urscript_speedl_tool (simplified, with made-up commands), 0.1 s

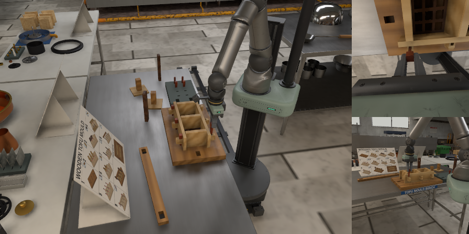R 165 819 1019, 0 100 0, -17 0 99, 15. Base. Camera 969, 0 61 79, 100 1 0

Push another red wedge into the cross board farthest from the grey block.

speedl(in_tool([0.002, -0.002, 0.022, 0.00, 0.00, 0.00]), a=5)
rq_move(255)
set_base([0.000, 0.000, 0.00])
